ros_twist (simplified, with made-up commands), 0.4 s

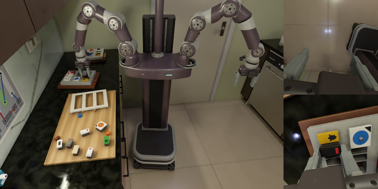R 3 -533 75, 0 0 -100, 4 -100 0, 44. L 179 526 138, 0 0 -100, 0 -100 0, 94. Base. Camera 1131 -27 770, -79 -6 -61, -6 100 -2

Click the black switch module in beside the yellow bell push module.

right_twist: {linear: {x: 0.000, y: 0.003, z: -0.054}, angular: {x: 0.00, y: 0.00, z: 0.00}}
right_gripper: {position: 0.034}
left_twist: {linear: {x: 0.000, y: 0.003, z: -0.001}, angular: {x: 0.00, y: 0.00, z: 0.00}}
left_gripper: {position: 0.094}
cmd_vel: {linear: {x: 0.000, y: 0.000}, angular: {z: 0.000}}
